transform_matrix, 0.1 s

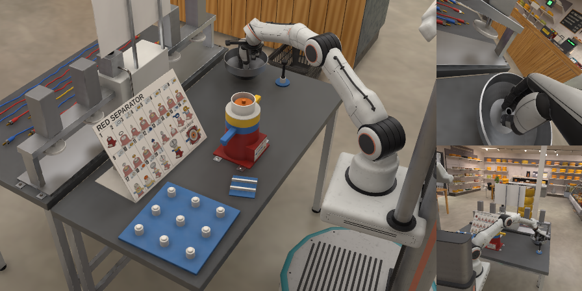R 707 -547 795, -1 0 -100, 46 -89 0, 12, tips 21 46 177, 34 77 178, 9 82 178, -14 57 87, -30 57 78. Base. Camera 53 1395 2086, 28 -71 -65, -93 -37 0
matrix: 0.890 0.456 -0.007 0.707 0.456 -0.890 -0.003 -0.547 -0.007 -0.001 -1.000 0.795; gripper: 0.012; thumb: 0.021 0.046 0.177; index: 0.034 0.077 0.178; middle: 0.009 0.082 0.178; ring: -0.014 0.057 0.087; little: -0.030 0.057 0.078
base: 0.000 0.000 0.000

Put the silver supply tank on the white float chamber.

matrix: 0.890 0.456 -0.006 0.706 0.456 -0.890 -0.002 -0.544 -0.007 -0.001 -1.000 0.799; gripper: 0.000; thumb: 0.022 0.057 0.174; index: 0.033 0.073 0.176; middle: 0.008 0.075 0.176; ring: -0.015 0.058 0.083; little: -0.030 0.058 0.075
